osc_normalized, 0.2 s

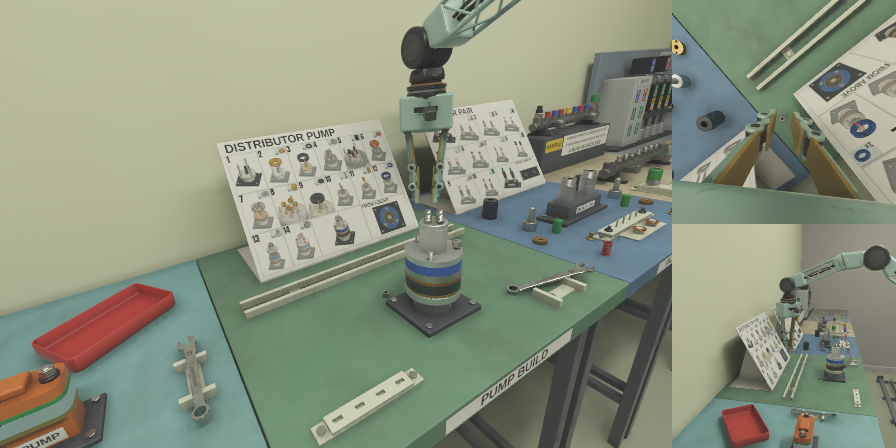R 605 -786 81, -1 1 -100, 99 -13 -1, 30. Base. Camera 695 54 344, 17 -91 -37, -99 -15 -9

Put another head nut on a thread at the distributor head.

[-0.002, -0.026, -0.082, 0.009, -0.003, 0.033, 0.66, 0.000, 0.000, 0.000]
